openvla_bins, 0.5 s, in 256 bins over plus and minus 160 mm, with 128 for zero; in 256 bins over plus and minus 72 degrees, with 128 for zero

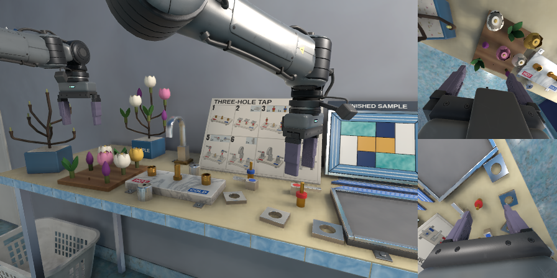R 214 62 504, 0 98 20, -74 14 -66, 72. L -412 -58 698, 0 98 20, 100 1 -9, 94. Base. Camera 275, 0 -98 -20

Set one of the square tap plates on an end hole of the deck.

145 180 75 127 96 122 195 128 128 128 128 128 128 255 128 128 128
